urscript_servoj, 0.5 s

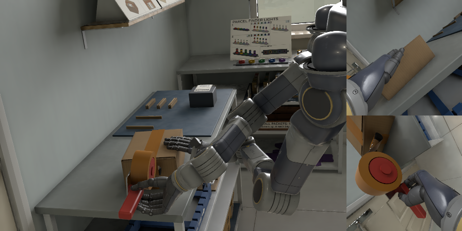R joints -19 53 -74 64 -5 -82 -117, 570 133 114, 98 20 -1, 6 -35 -93, 15, tips 19 35 123, 19 67 126, 4 62 126, -12 58 121, -27 59 109. L joints -35 31 -38 57 -60 -54 88, 530 -199 37, 63 -12 -77, -75 18 -64, 30, tips 55 -104 74, 27 -144 96, 5 -153 102, -17 -145 97, -40 -123 84. Torso joints 547. Base. Camera 106 1021 668, 33 -88 -33, -94 -31 -11
servoj([-0.3262, 0.9297, -1.2902, 1.1153, -0.0898, -1.4253, -2.0440]) # right
rq_move(216) # right
set_thumb([0.019, 0.035, 0.123]) # right
set_index([0.019, 0.067, 0.126]) # right
set_middle([0.004, 0.062, 0.126]) # right
set_ring([-0.012, 0.058, 0.121]) # right
set_little([-0.027, 0.059, 0.109]) # right
servoj([-0.6185, 0.5449, -0.6566, 0.9902, -1.0528, -0.9356, 1.5391]) # left
rq_move(176) # left
set_thumb([0.055, -0.104, 0.074]) # left
set_index([0.027, -0.144, 0.096]) # left
set_middle([0.005, -0.153, 0.102]) # left
set_ring([-0.017, -0.145, 0.097]) # left
set_little([-0.040, -0.123, 0.084]) # left
set_torso([0.547])
set_base([0.000, 0.000, 0.0000])

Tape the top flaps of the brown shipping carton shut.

servoj([-0.2642, 0.9401, -1.3040, 1.1487, 0.0066, -1.4365, -2.2466]) # right
rq_move(253) # right
set_thumb([0.010, 0.068, 0.105]) # right
set_index([0.020, 0.046, 0.119]) # right
set_middle([0.005, 0.052, 0.121]) # right
set_ring([-0.011, 0.054, 0.119]) # right
set_little([-0.025, 0.057, 0.108]) # right
servoj([-0.6211, 0.5437, -0.6534, 0.9734, -1.0323, -0.9223, 1.5511]) # left
rq_move(177) # left
set_thumb([0.055, -0.104, 0.075]) # left
set_index([0.027, -0.143, 0.097]) # left
set_little([-0.036, -0.110, 0.097]) # left
set_base([0.000, 0.000, 0.0002])
